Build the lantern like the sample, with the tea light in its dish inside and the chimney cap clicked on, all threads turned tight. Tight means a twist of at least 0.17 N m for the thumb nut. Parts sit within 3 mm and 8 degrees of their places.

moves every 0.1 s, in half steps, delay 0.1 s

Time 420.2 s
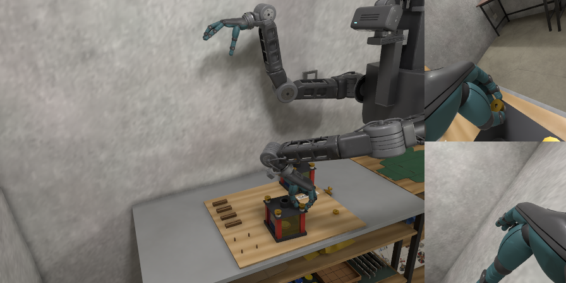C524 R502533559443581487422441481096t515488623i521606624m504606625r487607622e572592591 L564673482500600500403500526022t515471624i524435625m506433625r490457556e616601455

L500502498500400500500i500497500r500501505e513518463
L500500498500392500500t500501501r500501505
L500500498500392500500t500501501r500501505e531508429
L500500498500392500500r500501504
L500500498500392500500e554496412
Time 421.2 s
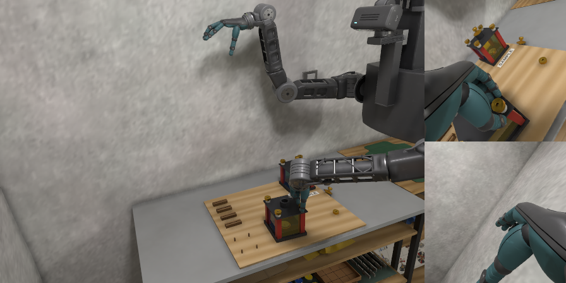C524 R502533559443581487422441481096t515488623i521606624m504606625r487607622e572592591 L564673481501600499498499400033t515477625i524429626m506429625r490460566e638603422

Re500500500 L502498502500416500500e536448470
L502500502500432500500e518440488
L500498502500444500500
L500500500500448500500
L502500500500450500500
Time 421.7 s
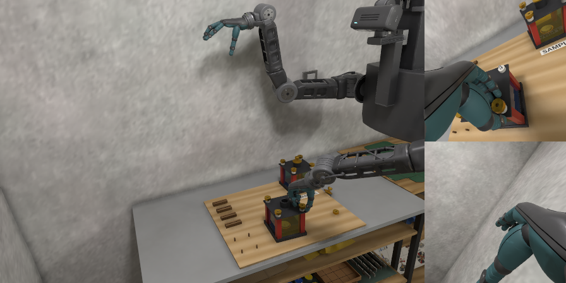C524 R502533559443581487422441481096t515488623i521606624m504606625r487607622e572592591 L564673482501600499563499422033t515477625i524429626m506429625r490460566e646590416

L504500501500452500500e494450515
L502500502500454500500e502488500
L502500502500454500500e507522489
L500500500500452500500
L498500500500446500500
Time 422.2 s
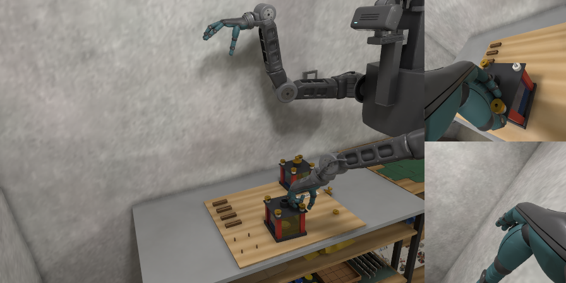C524 R502533559443581487422441481096t515488623i521606624m504606625r487607622e572592591 L565673482501600499589499455033t515477625i524429626m506429625r490460566e645583417

L498498502500430502500
L500498502500412502500e471524518
L500500502500400502500
L498500502500394502500e441514553
L498500502500392500500
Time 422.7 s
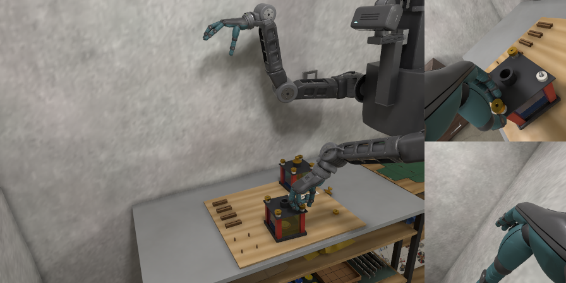C524 R502533559443581487421441481096t515488623i521606624m504606625r487607622e572592591 L565673482501600500598499522033t515477625i524429626m506429625r490460566e640589420

L498498502498392500500
L500500502498392498500e440524573
L499502504498398498500
L500502502498436500500
L502502500498476500500
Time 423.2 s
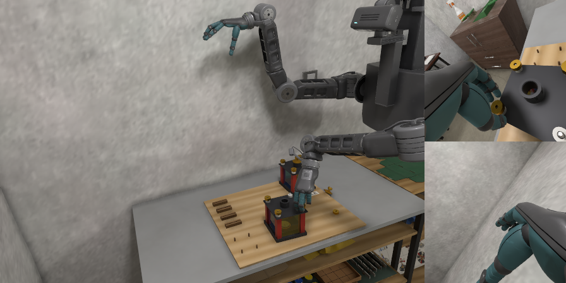C524 R502532559443581487422441481096t515488623i521606624m504606625r487607622e572592591 L564673482500600500538500592033t515477625i524429626m506429625r490460566e625595437

L502500498
hold
hold
hold
Lt500494500i500506500m500505500
